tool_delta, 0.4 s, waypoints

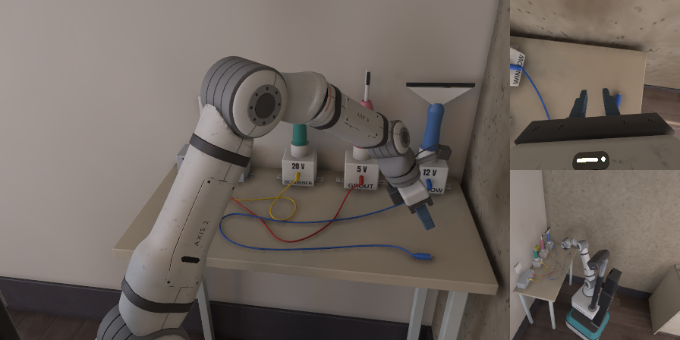R 339 581 768, 46 89 1, 2 0 -100, 28. Base. Camera 648, -3 49 87, 100 6 0

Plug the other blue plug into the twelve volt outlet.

R471551505487500526500 B500500500
